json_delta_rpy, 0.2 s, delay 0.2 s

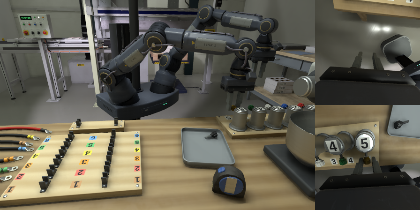R 603 32 929, 0 0 -100, -56 -83 0, 25. L 551 329 996, 0 0 -100, -56 -83 0, 31. Camera 914 -628 1231, -69 59 -41, 65 76 1

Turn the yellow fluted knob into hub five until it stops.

{"right": {"position": {"x": 0.2, "y": 0.6, "z": -22.6}, "rotation": {"roll": 0.0, "pitch": 0.0, "yaw": 0.1}}, "left": {"position": {"x": 0.4, "y": -0.1, "z": 0.1}, "rotation": {"roll": 0.0, "pitch": 0.0, "yaw": 0.1}}}
